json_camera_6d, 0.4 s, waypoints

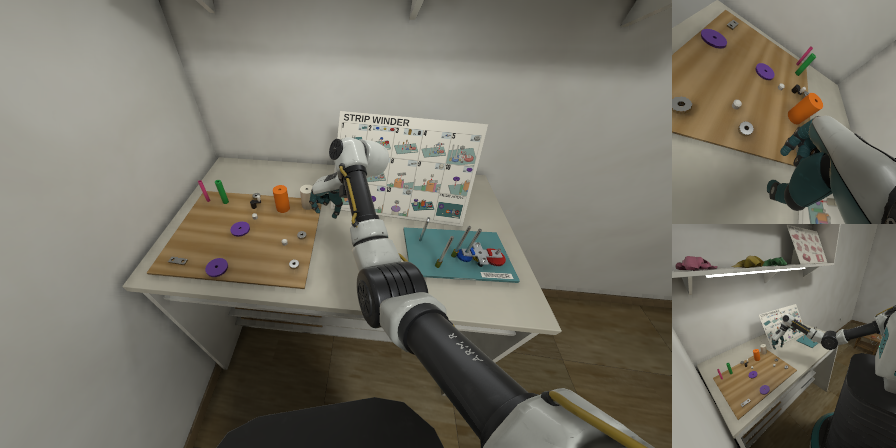R -29 -35 756, -1 69 72, -93 -28 25, 22, tips 15 21 124, 15 73 125, 6 43 74, -10 40 66, -21 39 59. Base. Head -8 43. Camera 598, 1 -69 -73
{"arm": {"position": [-0.029, -0.035, 0.756], "rotation": [-0.374, 0.668, -0.644, -0.927, -0.279, 0.250], "gripper": 0.022, "thumb": [0.015, 0.021, 0.124], "index": [0.015, 0.073, 0.125], "middle": [0.006, 0.043, 0.074], "ring": [-0.010, 0.040, 0.066], "little": [-0.021, 0.039, 0.059]}, "base": [0.000, 0.000, 0.000], "head": [-0.140, 0.752]}

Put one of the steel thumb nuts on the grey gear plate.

{"arm": {"position": [-0.024, -0.034, 0.755], "rotation": [-0.374, 0.667, -0.644, -0.927, -0.283, 0.245], "gripper": 0.021, "thumb": [0.015, 0.021, 0.124], "index": [0.015, 0.072, 0.126], "middle": [0.006, 0.043, 0.074], "ring": [-0.010, 0.040, 0.066], "little": [-0.021, 0.039, 0.059]}, "base": [-0.019, -0.066, 0.183], "head": [-0.141, 0.752]}
